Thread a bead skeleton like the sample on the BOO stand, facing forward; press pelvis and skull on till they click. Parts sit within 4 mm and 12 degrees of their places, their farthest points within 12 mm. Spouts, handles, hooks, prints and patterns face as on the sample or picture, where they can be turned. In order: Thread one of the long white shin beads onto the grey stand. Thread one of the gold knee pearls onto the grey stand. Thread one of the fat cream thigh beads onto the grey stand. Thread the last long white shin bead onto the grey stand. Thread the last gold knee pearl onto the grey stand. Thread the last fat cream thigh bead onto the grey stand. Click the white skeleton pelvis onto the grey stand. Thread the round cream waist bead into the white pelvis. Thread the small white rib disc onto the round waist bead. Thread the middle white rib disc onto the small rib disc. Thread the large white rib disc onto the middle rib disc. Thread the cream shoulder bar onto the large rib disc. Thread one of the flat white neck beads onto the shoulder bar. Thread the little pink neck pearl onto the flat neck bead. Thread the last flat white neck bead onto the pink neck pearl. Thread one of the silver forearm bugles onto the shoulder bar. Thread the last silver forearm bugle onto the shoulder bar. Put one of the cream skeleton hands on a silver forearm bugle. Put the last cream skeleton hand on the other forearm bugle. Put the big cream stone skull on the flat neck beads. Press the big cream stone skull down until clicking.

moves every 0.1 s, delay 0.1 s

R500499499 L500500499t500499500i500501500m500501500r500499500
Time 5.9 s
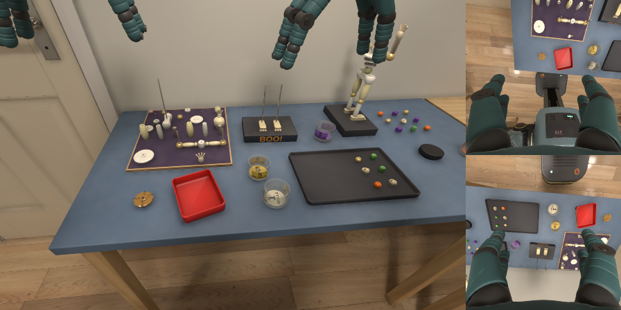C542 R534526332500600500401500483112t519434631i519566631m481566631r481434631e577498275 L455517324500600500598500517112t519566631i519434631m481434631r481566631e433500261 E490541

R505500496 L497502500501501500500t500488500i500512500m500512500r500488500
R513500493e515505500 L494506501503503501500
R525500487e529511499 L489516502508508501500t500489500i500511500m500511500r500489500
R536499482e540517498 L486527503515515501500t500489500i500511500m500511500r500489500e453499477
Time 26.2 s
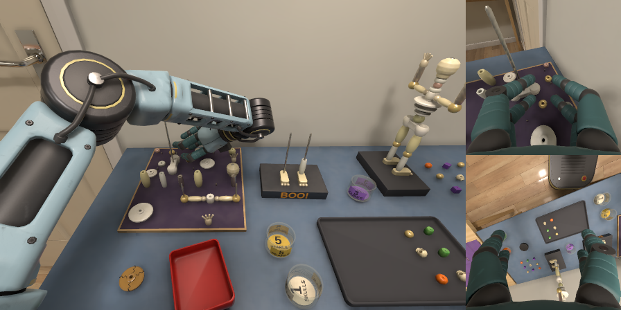C537 R596524283500600500406500534112t519434631i519566631m481566631r481434631e607507217 L470584374419551529533500594024t519520631i519480631m481480631r481520631e457528317 E520537

hold
L499507499
L500514499
L500517499500501500500
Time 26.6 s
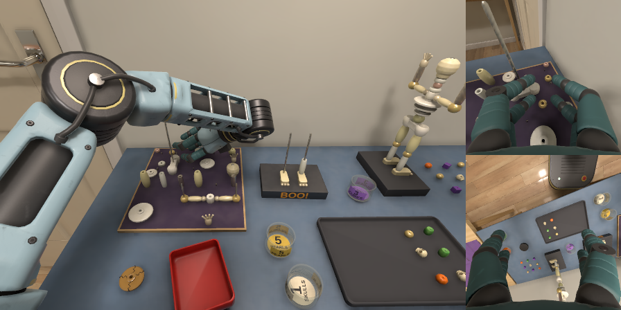C537 R596525283500600500406500534112t519434631i519566631m481566631r481434631e607507217 L470585374419551529533500594024t519520631i519480631m481480631r481520631e457528317 E520537

L500516499t500495500i500505500m500505500r500496500
L499510499
Lt500495500m500505500r500496500
L499502499t500499500i500501500m500501500r500499500
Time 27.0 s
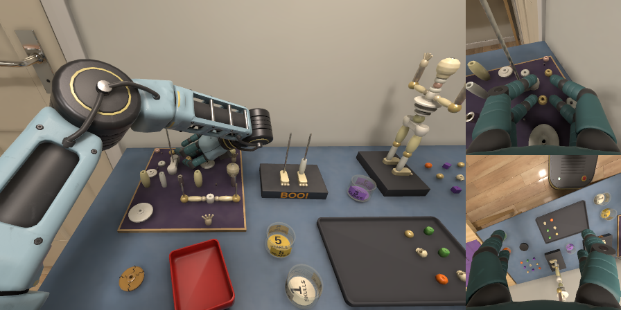C537 R596525283500600500406500534112t519434631i519566631m481566631r481434631e607506217 L470590374419551529534500594017t519516631i519484631m481484631r481517631e457530318 E520537

Lt500496498i500506498m500506498r500494498
Lt500496499i500507498m500507498r500493498
Lt500496499
hold
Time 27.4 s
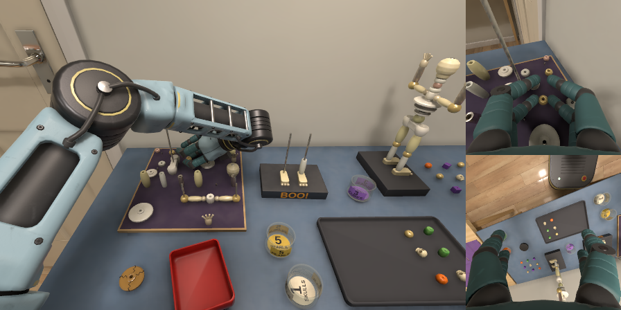C537 R596525283500600500406500534112t519434631i519566631m481566631r481434631e607507217 L470590374419551529534500594009t519513630i519488630m481485631r481515630e457531318 E520537

hold
Lt500503501i500496502m500501500r500499501
Lt500503501
Lm500502500
hold
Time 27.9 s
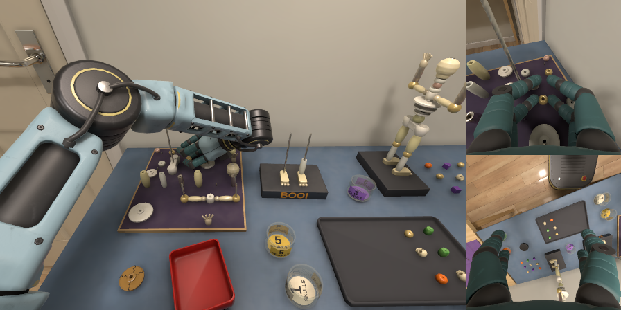C537 R596525283500600500406500534112t519434631i519566631m481566631r481434631e607507217 L470590374419551529534500594007t519512630i519490630m481485631r481514631e457531318 E520537

hold
L499499500i500499500m500503500
L499493500
L499485499r500498500
L502471498m500504499
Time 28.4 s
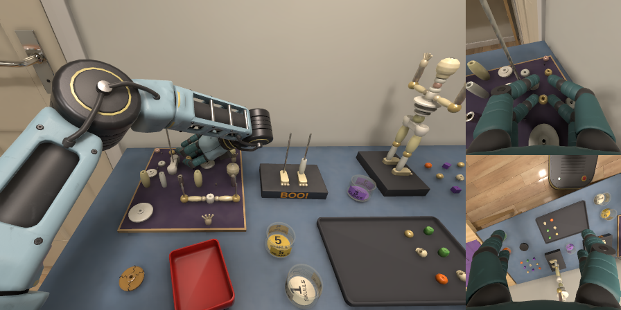C537 R596525283500600500406500534112t519434631i519566631m481566631r481434631e607506217 L471589374419551529534500594011t519514631i519486631m481485632r481515632e457530318 E520537

L508458496500501500500r500497499
L520450493500509500500
L531448489500519500500m500504498e501467482
L539455486500530500500
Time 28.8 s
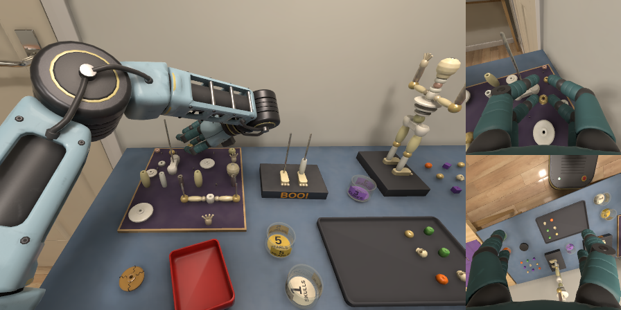C537 R596524283500600500406500534112t519434631i519566631m481566631r481434631e607506217 L473579374420552531536500593011t519514631i519486631m481485632r481515632e457525315 E520537

L542463485500538500500r500496498
L541473485500542500500
L539479487500543500500
L536484487500544500500r500495498
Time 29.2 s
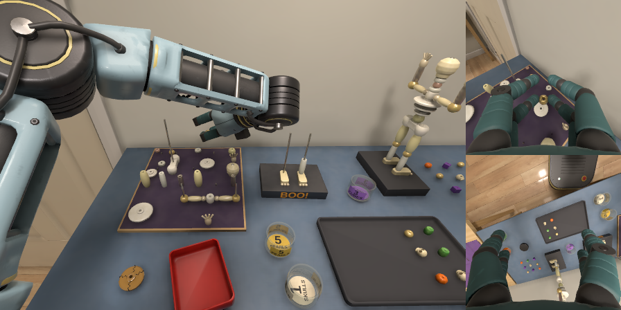C537 R596524283500600500406500534112t519434631i519566631m481566631r481434631e607506217 L488565370440552561572500570011t519514631i519486631m481486631r481515631e454514309 E520537

L535486488500544500500
L533487488500544500500m500504498
L532488489500544499500e460494490
L531488489500544499500m500505498
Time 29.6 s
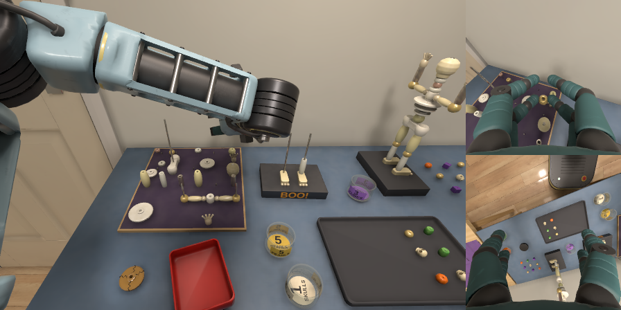C537 R596524283500600500406500534112t519434631i519566631m481566631r481434631e607506217 L500561367475551582596501528011t519514631i519486631m481486631r481515631e444509305 E520537

L531489489500545499500
L531488490500545500500r500495498
L531488490500545499500
L531488490500545499500e463517499
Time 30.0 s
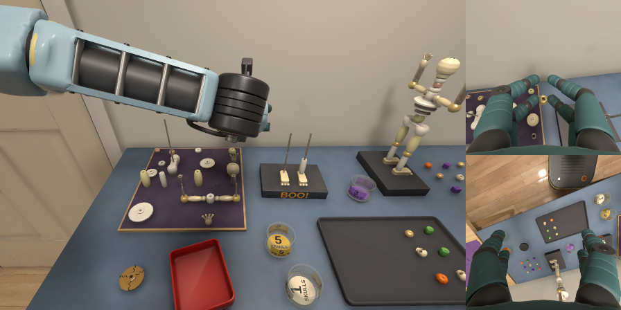C537 R596524283500600500406500534112t519434631i519566631m481566631r481434631e607506217 L511557363517552584598501480012t519514631i519486631m481486631r481514631e431509303 E520537

L532488490500545499500e469517500
L533487490500545499500r500494499
L535487490500545499500m500506499
L538485490500545499500
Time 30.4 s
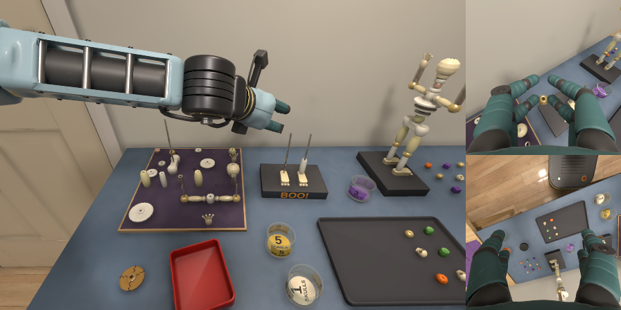C537 R596525283500600500406500534112t519434631i519566631m481566631r481434631e607507217 L523554359554553566577501436012t519514631i519486631m481486631r481514631e421514303 E520537

L541484490500544498500
L543486490500540497500m500506498
L543491490500534497500r500494498
L534502492500523498500
